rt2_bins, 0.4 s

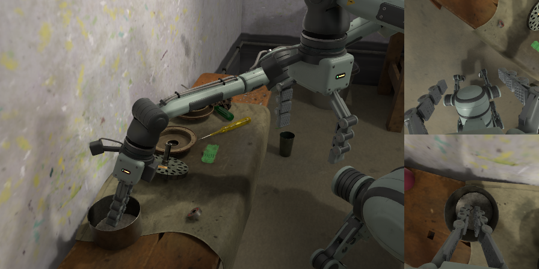R 811 -298 48, 40 -5 -92, -61 -76 -23, 10. L 515 -71 269, 0 0 -100, 0 -100 0, 116. Camera 916 304 614, -40 -75 -53, -88 48 -2

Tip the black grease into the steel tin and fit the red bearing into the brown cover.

0 131 128 121 128 129 128 203 128 128 128 128 128 128 0
